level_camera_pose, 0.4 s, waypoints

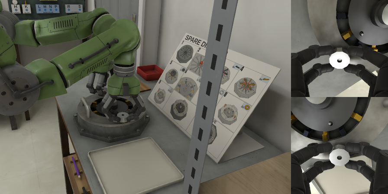R -46 412 669, 0 100 0, 98 0 19, 19, tips 19 -19 131, 18 17 131, -18 17 131, -18 -17 131. L -132 412 845, 0 100 0, -37 0 -93, 22, tips 18 20 130, 18 -18 130, -18 -17 130, -18 16 130. Base. Camera 472, 3 44 90, 100 -6 0
R489603417500600500598500519019t500500500i500500500m500500500r500500500 L467603461500600500463500407022t500500500i500500500m500500500r500500500 B500500500

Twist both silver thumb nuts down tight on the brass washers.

R489602417500600500555500583030t500496500i500505500m500506500r500494500 L467602461500600500536500407031t500503500i500494500m500495500r500507500
